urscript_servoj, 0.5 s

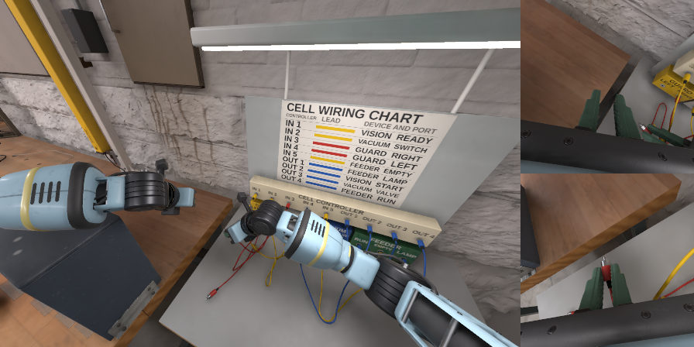R joints 57 11 -64 91 46 -61 18, 478 105 137, 33 60 -73, 77 -62 -16, 13. L joints 108 53 -108 121 49 -66 80, 507 234 254, 66 -1 -75, 0 -100 1, 21. Torso joints 518. Base. Head 0 34. Camera 98 0 641, 83 0 -56, 0 -100 0
servoj([0.9877, 0.1846, -1.1138, 1.5870, 0.7971, -1.0571, 0.3194]) # right
rq_move(226) # right
servoj([1.8764, 0.9254, -1.8848, 2.1135, 0.8484, -1.1503, 1.4040]) # left
rq_move(207) # left
set_torso([0.518])
set_base([0.000, 0.000, 0.0000])
set_head([-0.0002, 0.6003])

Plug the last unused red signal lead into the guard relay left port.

servoj([0.8781, 0.0669, -1.0683, 1.5394, 0.2838, -1.1995, 0.9296]) # right
rq_move(255) # right
servoj([1.8781, 0.9264, -1.8840, 2.1152, 0.8487, -1.1515, 1.4040]) # left
set_base([0.000, 0.000, -0.0003])
